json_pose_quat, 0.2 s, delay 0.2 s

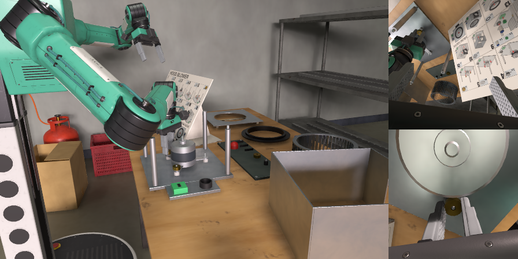R 429 -164 45, 0 0 -100, -77 -64 0, 22. L 438 107 344, 22 -42 -88, 73 67 -14, 110. Base. Camera 251 -1157 439, 26 92 -30, 96 -28 -3
{"right": {"position": [0.429, -0.164, 0.045], "rotation": [0.000, -0.905, 0.424, 0.000], "gripper": 0.022}, "left": {"position": [0.438, 0.107, 0.344], "rotation": [0.188, 0.375, 0.894, -0.158], "gripper": 0.110}, "base": [0.000, 0.000, 0.000]}

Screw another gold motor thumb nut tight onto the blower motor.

{"right": {"position": [0.428, -0.163, 0.046], "rotation": [-0.001, -0.677, 0.736, -0.001], "gripper": 0.015}, "left": {"position": [0.437, 0.107, 0.343]}}
